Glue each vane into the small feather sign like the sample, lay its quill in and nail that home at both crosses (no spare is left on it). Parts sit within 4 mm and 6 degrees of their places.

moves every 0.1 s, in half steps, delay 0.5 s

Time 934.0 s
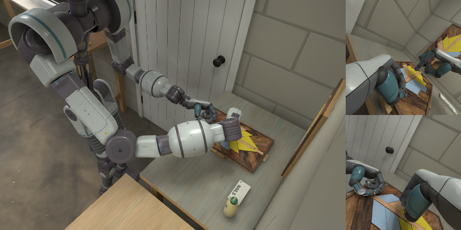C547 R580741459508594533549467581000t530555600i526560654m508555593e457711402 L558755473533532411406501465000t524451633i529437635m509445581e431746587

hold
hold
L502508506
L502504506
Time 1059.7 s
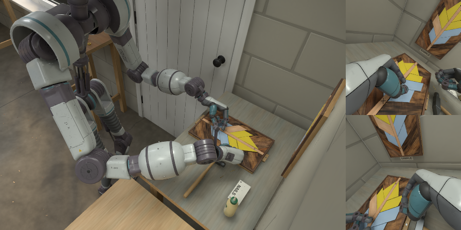C547 R578743418520571567588516456000t524548633i528566635m509554585e431722385 L569750462506556417401490486000t522456653i524428655m508446593e455749575

R513518461465510508500m500500499
R513524461465510508500
R515526460465512508500
R516526462465512508500
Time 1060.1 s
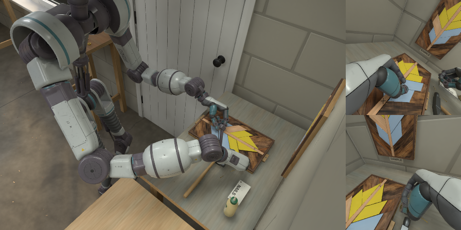C547 R581748407520587545584508446000t525549633i528565635m509555582e435718384 L569750462506556417401490486000t522456653i524428655m508446593e455749575

R513522467471508507500
R508516477479506506500e520488503
R503510489488504503500
hold
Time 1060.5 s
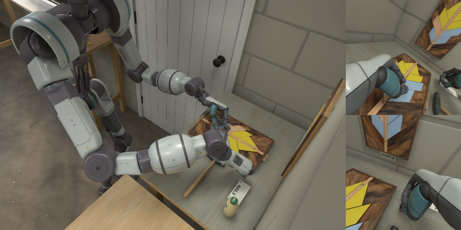C547 R585752397517597519579498438000t525549633i528564635m509555581e441716385 L569750462506556417401490486000t522456653i524428655m508446593e455749575

R500500500
hold
hold
R499504498
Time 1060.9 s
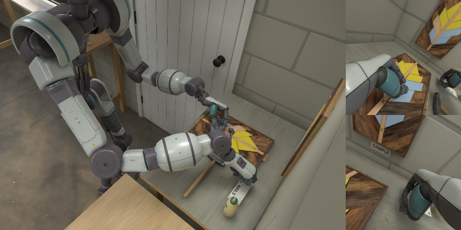C547 R587756390513599500575490435000t525549633i528564635m509555581e445713386 L569750462506556417401490486000t522456653i524428655m508446593e455749575

R499506496
R499508496499498498500
R499506496
hold
hold
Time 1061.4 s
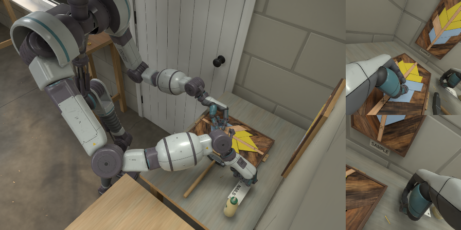C547 R587757389513599499575489435000t525549633i528564635m509555581e445714386 L569750462506556417401490486000t522456653i524428655m508446593e455749575

hold
hold
Rt500501499i500499499
R500498500t500501500i500499500
